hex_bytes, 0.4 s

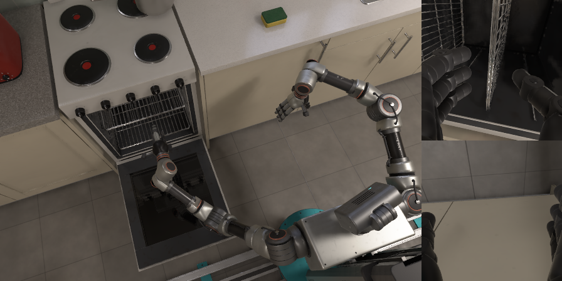R 351 1278 714, 0 100 0, -95 0 -32, 126, tips 0 -75 145, 23 74 147, 0 74 147, -23 74 147. L -311 1340 646, -31 18 93, -6 -98 17, 46, tips 0 33 145, 23 -31 147, 0 -31 147, -23 -31 147. Base. Camera 1913, -3 91 40, 100 3 0

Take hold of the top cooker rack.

8008008008008008000008008008008008008008008008008008008008067FAC1279A8007F0C5C8007B180180085F80080085F80080084B800800800800
